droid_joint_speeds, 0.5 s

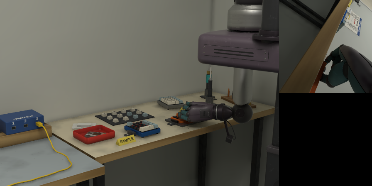R joints 60 103 -1 91 -74 -89 -99, 414 -198 858, 92 -38 -12, 38 93 0, 12, tips 15 28 124, 16 65 125, 6 44 67, -10 42 59, -22 41 53. Torso joints 903. Base. Camera -442 1091 1311, 63 -74 -24, -76 -65 0

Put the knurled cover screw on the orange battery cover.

[-0.01, -0.16, 0.00, 0.19, 0.02, 0.01, -0.01, 0.86, 0.000, -0.003, 0.000, 0.000, 0.002, 0.000, 0.000, 0.000, 0.004, 0.000, -0.001, 0.005, -0.001, 0.000, 0.003, 0.000, 0.000, 0.000, 0.000]
